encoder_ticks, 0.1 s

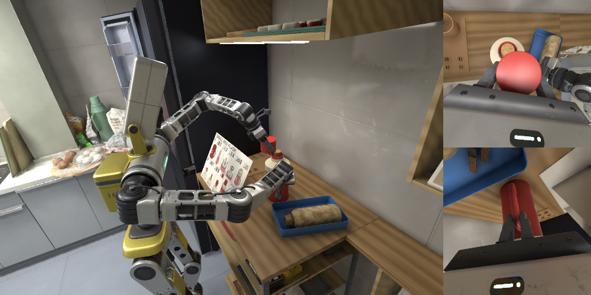R joints 79 6 -90 52 107 -52 -42, 577 88 962, 12 60 -79, -98 20 0, 14. L joints 116 35 -104 98 -96 75 67, 547 144 1144, 50 3 -87, 5 -100 0, 68. Torso joints 468. Base. Camera 302 -752 1630, 3 89 -46, 99 -9 -12
2950,2114,1025,2641,3263,1459,1574,14,3363,2448,861,3160,950,2904,2805,68,468,0,0,2048

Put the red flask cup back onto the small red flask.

2951,2114,1024,2643,3262,1459,1575,1,3347,2430,844,3048,952,2882,2754,58,467,0,0,2048
